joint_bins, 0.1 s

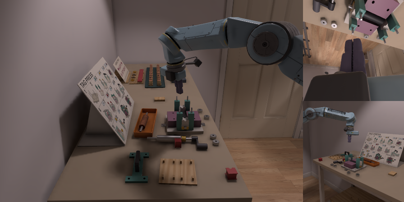R joints -6 58 5 44 -45 97 -109, 740 59 208, -1 -19 -98, 100 2 -1, 1. Torso joints 581. Base. Camera 127 605 529, 76 -51 -41, -57 -82 -3

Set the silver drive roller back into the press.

127 133 122 121 133 139 159 106 128 128 128 128
